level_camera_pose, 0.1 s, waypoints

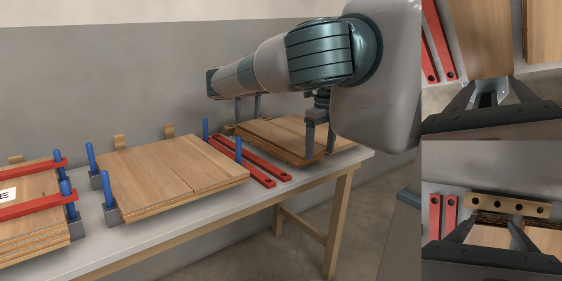R 161 447 1296, -1 100 4, 86 -1 51, 96. L 375 451 931, 2 100 -4, 86 0 51, 97. Base. Camera 524, -1 39 92, 100 2 0
R540612574499600504586499551096 L594613483502600496586500551097 B500500500

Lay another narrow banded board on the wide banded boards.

R540603571501600500586499550095 L591601485501600499586500551096
